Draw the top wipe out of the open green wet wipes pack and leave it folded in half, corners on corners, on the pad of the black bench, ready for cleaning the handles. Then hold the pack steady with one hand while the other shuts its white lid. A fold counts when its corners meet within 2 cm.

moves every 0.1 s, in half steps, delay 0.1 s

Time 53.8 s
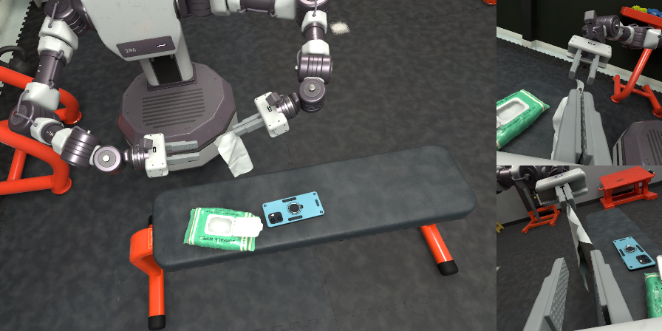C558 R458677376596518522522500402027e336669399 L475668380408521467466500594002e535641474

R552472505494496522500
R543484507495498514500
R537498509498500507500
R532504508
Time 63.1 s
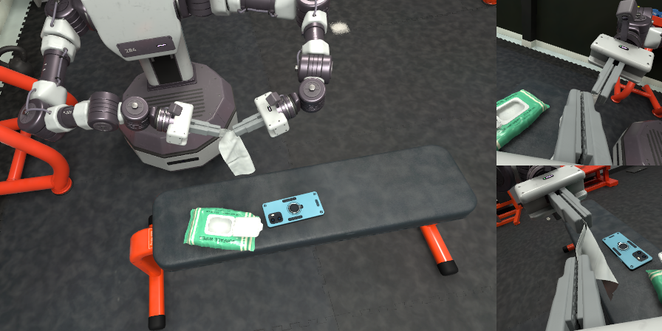C558 R472674386595531496495500400002e344665397 L475668380408521467466500594002e535641474

R495496471500466500500
R503496472500468500500
R509496473500472500500
R514498476500476500500
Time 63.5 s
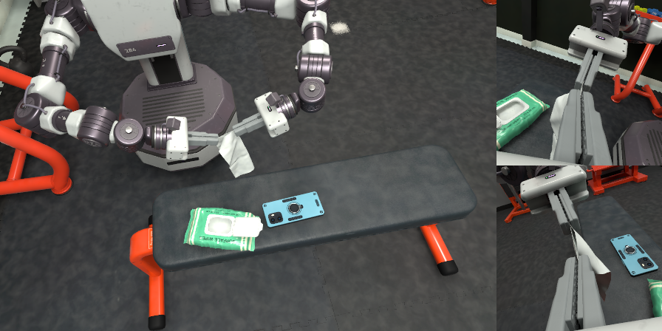C558 R472674379594531516517500401002e349659396 L475668380408521467466500594002e535641474

R522498476502478499500
R527500479500480500500
R529498482500482500500
R524496489500486500495
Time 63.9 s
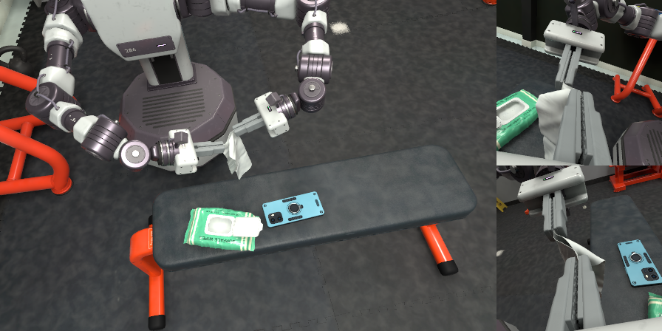C558 R476674374590531532533501406002e364650396 L475668380408521467466500594002e535641474

R505498496500498500500
R482498506500510500500
R467498513500516500500
R468498520500516500500
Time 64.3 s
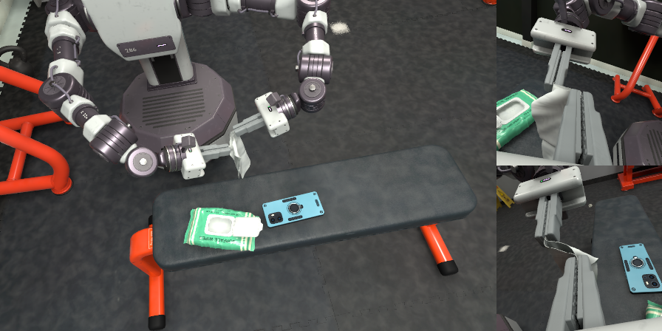C558 R478674373588531534536501407002e369647398 L475668380408521467466500594002e535641474

R473498524500516500500
R477498526500518500500
R484498528500522500500
R489498529500526500500
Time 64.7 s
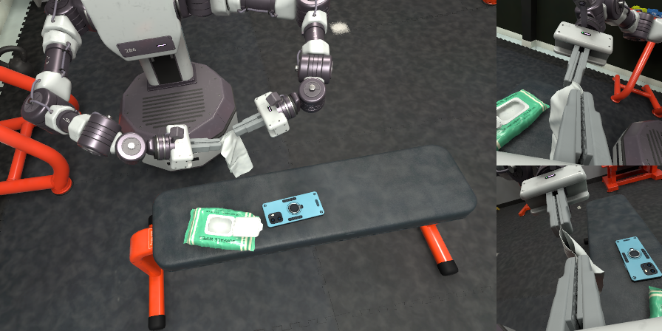C558 R473674378592532523524501403002e354656396 L475668380408521467466500594002e535641474

R494498528499530498500
R497496528499530498500
R500498526500526500500
R502496522500522500500
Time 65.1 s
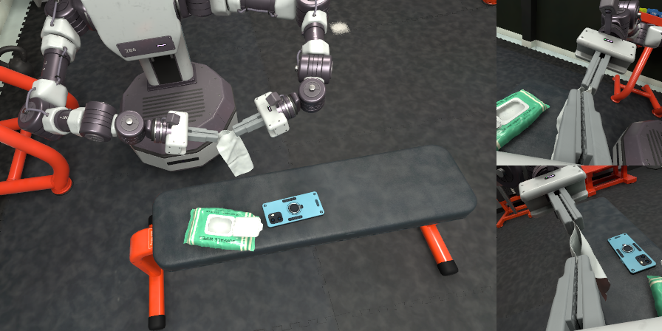C558 R471674383595531505505500400002e346665397 L475668380408521467466500594002e535641474

R500498513500514500500
R499498506
hold
hold
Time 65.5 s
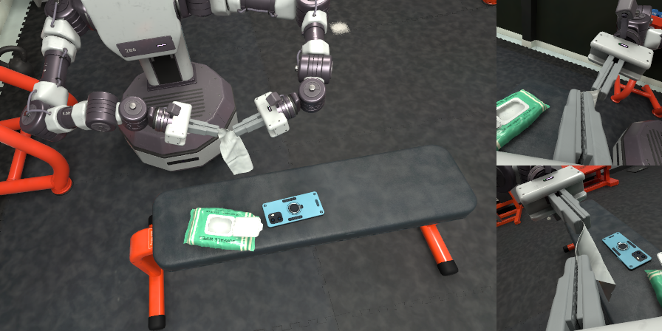C558 R472673386595532495494500400002e345668398 L475668380408521467466500594002e535641474

hold
hold
hold
hold
